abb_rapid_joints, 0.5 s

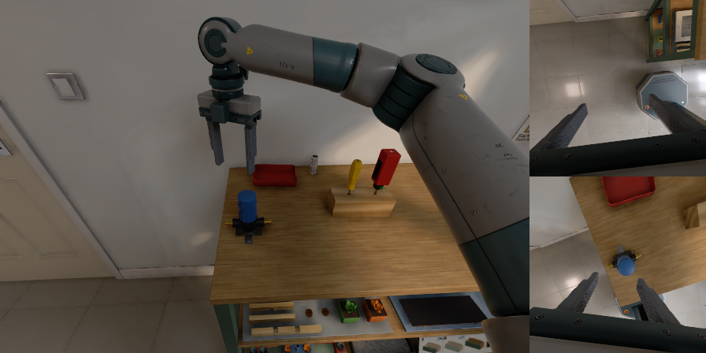R joints 108 11 -85 83 -74 100 -74, 600 20 236, 0 0 -100, -52 -85 0, 80. L joints 19 120 3 122 126 -94 28, 342 477 287, 0 0 -100, 0 -100 0, 128. Torso joints 630. Base. Head -6 36. Camera 142 -7 521, 81 -9 -58, -10 -99 0
T_ROB_R: MoveAbsJ [107.8,11.2,-85.1,83.1,-73.7,100.0,-74.5], vmax, fine, tool0;
T_ROB_R: g_MoveTo 80.1;
T_ROB_L: MoveAbsJ [19.0,119.6,2.6,121.5,126.1,-93.6,28.3], vmax, fine, tool0;
T_ROB_L: g_MoveTo 128.0;
Set_torso [629.9];
Set_base [0.0,0.0,0.0];
Set_head [-6.0,35.5];

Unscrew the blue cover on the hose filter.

T_ROB_R: MoveAbsJ [106.3,15.5,-88.3,89.4,-74.5,96.1,-49.6], vmax, fine, tool0;
Set_base [0.0,-0.2,0.0];
Set_head [-5.8,35.5];
